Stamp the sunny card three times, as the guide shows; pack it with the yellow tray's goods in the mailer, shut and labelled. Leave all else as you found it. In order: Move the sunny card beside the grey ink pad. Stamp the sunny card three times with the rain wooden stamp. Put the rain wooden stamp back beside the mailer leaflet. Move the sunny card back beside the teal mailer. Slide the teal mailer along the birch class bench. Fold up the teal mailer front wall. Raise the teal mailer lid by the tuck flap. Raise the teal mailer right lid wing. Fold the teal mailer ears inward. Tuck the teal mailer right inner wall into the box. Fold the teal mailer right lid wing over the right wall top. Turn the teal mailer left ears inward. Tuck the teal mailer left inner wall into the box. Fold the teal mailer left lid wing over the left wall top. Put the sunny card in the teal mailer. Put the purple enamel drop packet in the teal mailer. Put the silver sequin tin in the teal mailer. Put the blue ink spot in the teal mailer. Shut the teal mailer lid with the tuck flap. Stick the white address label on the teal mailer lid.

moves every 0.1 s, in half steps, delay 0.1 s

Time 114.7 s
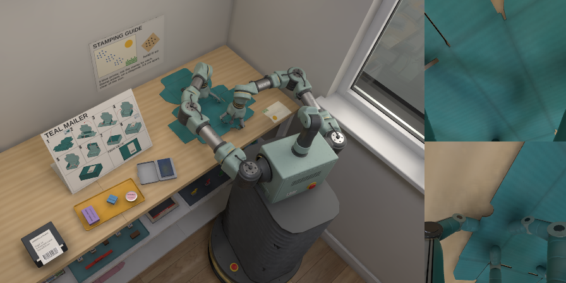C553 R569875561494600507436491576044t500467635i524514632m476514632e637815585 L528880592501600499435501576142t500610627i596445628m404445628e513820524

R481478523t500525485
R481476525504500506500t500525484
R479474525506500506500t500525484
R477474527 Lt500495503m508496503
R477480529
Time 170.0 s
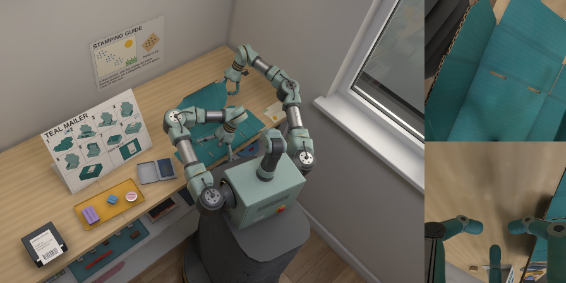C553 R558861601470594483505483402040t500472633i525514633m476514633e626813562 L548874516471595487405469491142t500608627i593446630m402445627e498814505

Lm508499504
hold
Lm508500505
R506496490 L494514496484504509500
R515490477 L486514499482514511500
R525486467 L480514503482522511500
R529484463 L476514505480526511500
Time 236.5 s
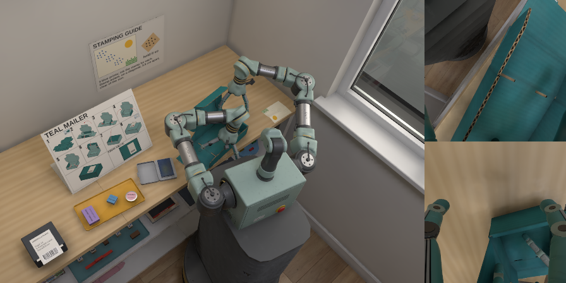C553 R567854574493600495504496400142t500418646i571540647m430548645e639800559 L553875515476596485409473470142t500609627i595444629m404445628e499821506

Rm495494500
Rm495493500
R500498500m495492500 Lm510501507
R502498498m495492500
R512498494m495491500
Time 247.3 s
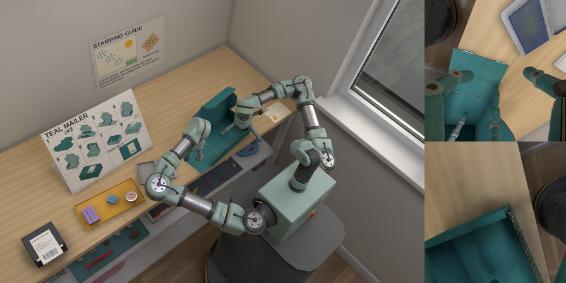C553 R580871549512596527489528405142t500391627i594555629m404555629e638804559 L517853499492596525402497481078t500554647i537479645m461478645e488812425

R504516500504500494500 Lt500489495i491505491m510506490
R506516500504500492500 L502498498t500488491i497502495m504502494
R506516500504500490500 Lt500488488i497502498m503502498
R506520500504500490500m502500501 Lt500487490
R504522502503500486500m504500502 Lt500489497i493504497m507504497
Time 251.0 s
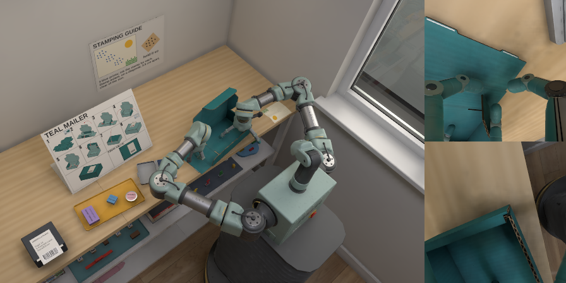C553 R580874549511595528489529405142t500391627i594555629m404555628e638807560 L523874513492596527404500473040t500528633i524486632m475487633e491827438

L573498517495464482500
L567496528493460480500
L557496538491458480500m501498500
L548494544491460480500
L538496549491462482500
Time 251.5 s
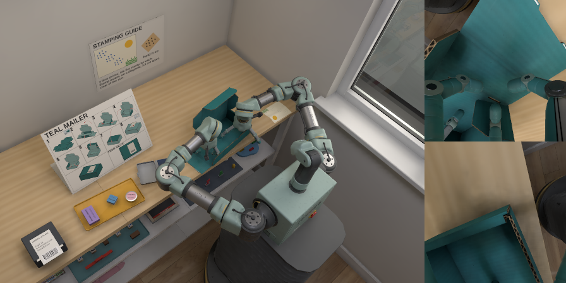C553 R580874549511595528489529405142t500391627i594555629m404555628e638807560 L537873518499598522416511447040t500528633i524486632m476486633e497829450

L526496549493468484500
L511498532496480492500
L500498500500500500500
Rm510498507 L489500468504518508500m499500500
L476502453506532514500
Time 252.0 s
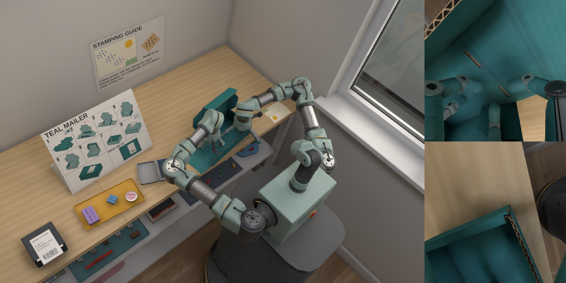C553 R580875549511596528489529405142t500391627i594555629m404556628e638807560 L540873522502598519423514438040t500528633i524486632m477485632e500830454

Rm511497507 L464502451509540518500
L452502456509542520500
L445502464507542520500
L437500472507540520500m500501500
L441492472505534516500
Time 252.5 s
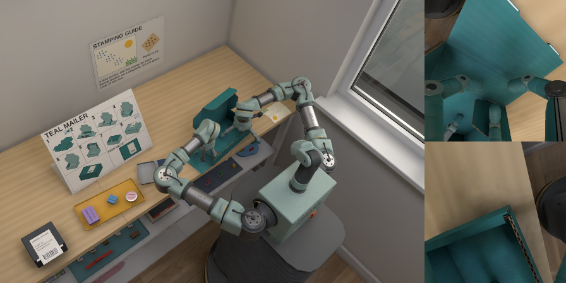C553 R580874549511595528489529405142t500391627i594555629m404555628e638807560 L531874514495597525408506462040t500528633i524486632m476485633e494828444

L451476460502524508500
L472464449498518502500
L496460444496518498500
L514464445494522496500
L522468447494526494500
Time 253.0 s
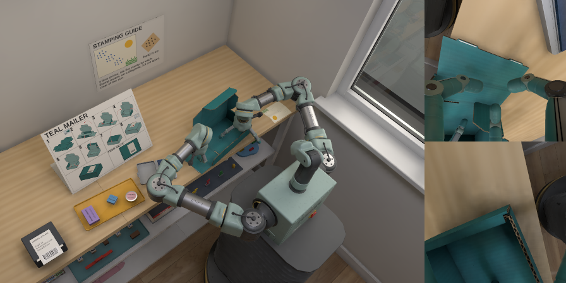C553 R580874549511595528489529405142t500391627i594555629m404555628e638807560 L523868505496596527402501480040t500528633i524486632m476486632e488824432

Rm512497507 L528472449494526492500
L536478451494528492500
L542486452494528492500
L546490452496528492500
L554500452496530492500
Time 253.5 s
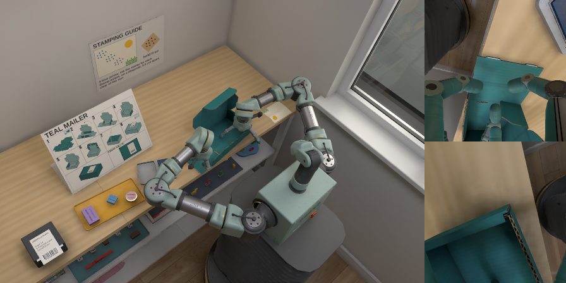C553 R580874549511595528489529405142t500391627i594555629m405555629e638807560 L531864493506597523400506500040t500528633i524486632m476486632e487822426

Rm511498507 L570514449496536490500
L571534461496532492500
L556552486498522494500
L526554509
L503540524
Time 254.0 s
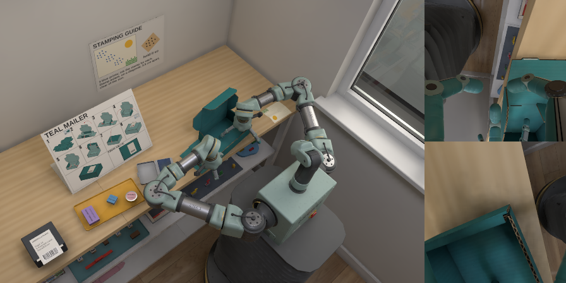C553 R580874549511595528489529405142t500391627i594555629m404555628e638807560 L544870486515597518403511521040t500528633i524486632m476486632e486826426

L487520528
L479506527
L473500531
L471498537
L477498535
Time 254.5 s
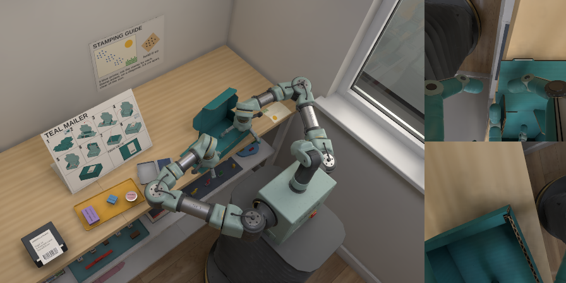C553 R580874549511595528489529405142t500391627i594555629m404555628e638807560 L540874493516597518403512521040t500528633i524486632m476486632e487830428

L487500522
hold
hold
Lm499501500
hold
L500498512
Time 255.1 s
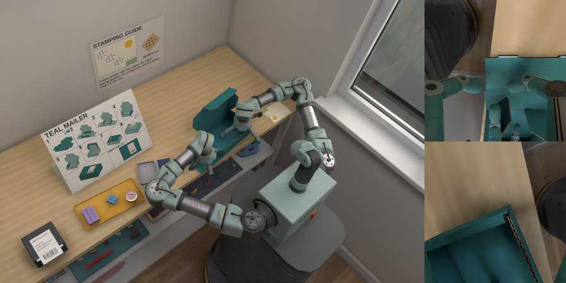C553 R580874549511595528489529405142t500391627i594555629m404555628e638807560 L538874495516597518403512521040t500528633i524486632m476486632e487829429

L499498528
L502498546
L508498552
Rm512497508 L516498551
L526498547
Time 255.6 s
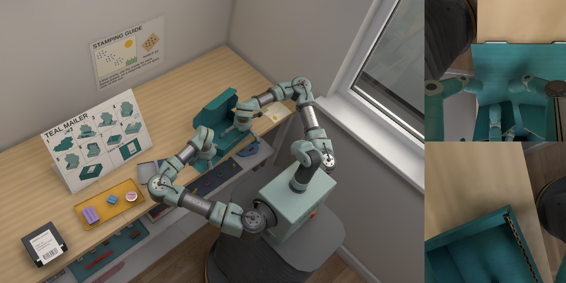C553 R580874549511595528489529405142t500391627i594555629m404555628e638807560 L538874504516597518403512521040t500528633i524486632m476486632e490829436

L535498539
L543498530m499500501
L547500522
L548500512
Lm499499500
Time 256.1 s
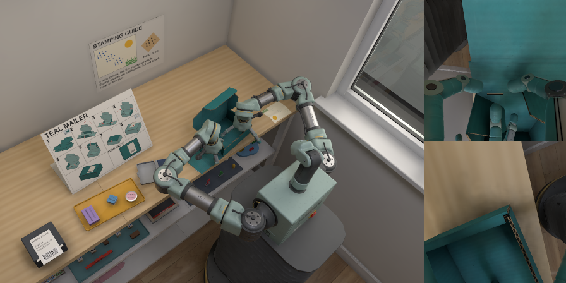C553 R580874549511595528489529405142t500391627i594555629m404555628e638807560 L546874510516597518403512521040t500528633i524486632m475487633e494829444

L502498500
L470498495
Rm513497508 L454498488m500499500
L453498478
L459498469
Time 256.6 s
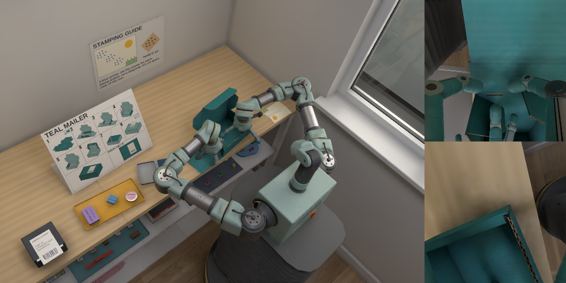C553 R580874549511595528489529405142t500391627i594555629m404555628e638807560 L544874509516597518403512521040t500528633i524486632m475486633e494829444

L469498461m501500500
Rm513497508 L476498455
L487500460
hold
hold
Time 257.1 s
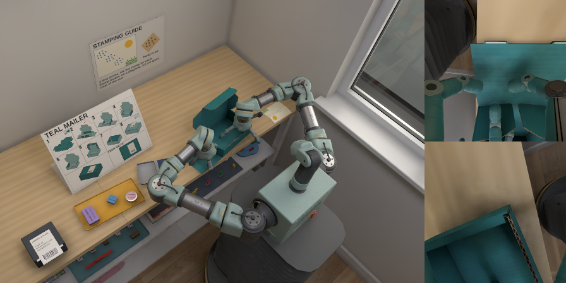C553 R580874549511595528489529405142t500391627i594555629m404555628e638807560 L538874501516597519403512521040t500528633i524486632m476486633e489829434

hold
hold
L486484487498490498500
L471472475494478498500
L461470477488456496500
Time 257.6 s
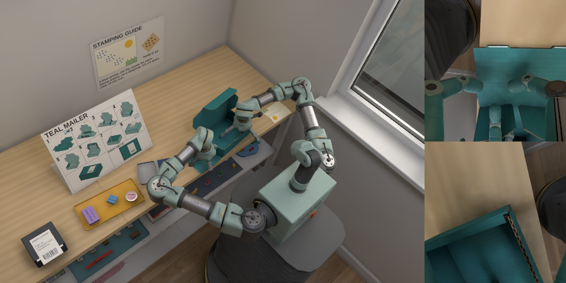C553 R580874549511596528489529405142t500391627i594555629m405555628e638807560 L536873499516597518402512518040t500528633i524486632m476486633e489829433

L466482489484438495500
L470492503482424495500
Rm512497508 L472494507482420497500
L474494507482420499500
L474498505482420499500
